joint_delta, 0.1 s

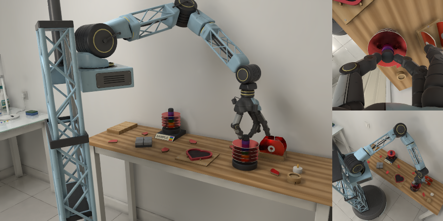R joints -17 73 -53 104 -101 -51 107, 659 -238 960, 0 0 -100, 100 -7 0, 28, tips 0 -27 175, 30 95 176, 0 25 178, -30 100 175. Torso joints 757. Camera -195 -1181 1403, 42 87 -25, 90 -44 -3

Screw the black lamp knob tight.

R485516479503520480715486t500503499i500500500m500496499r500500500 T499
